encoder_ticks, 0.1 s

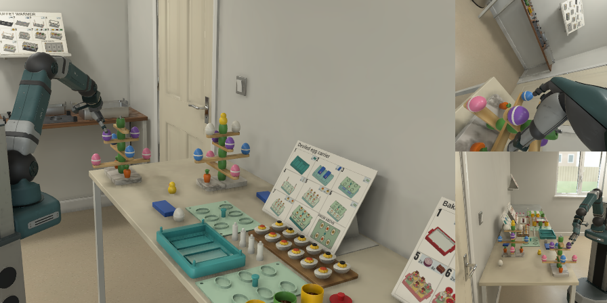R joints -23 27 88 22 -38, 671 247 236, 33 -26 -91, 62 79 0, 72, tips 15 -13 123, 16 105 123, 6 44 75. Torso joints 576. Base. Camera -874 -1319 745, 82 50 -27, 53 -85 3
1790,2354,3047,2297,1619,72,15,-13,123,16,105,123,6,44,75,576,0,0,2048

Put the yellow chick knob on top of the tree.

1799,2342,3045,2299,1677,50,15,5,125,15,86,125,6,44,75,576,0,0,2048
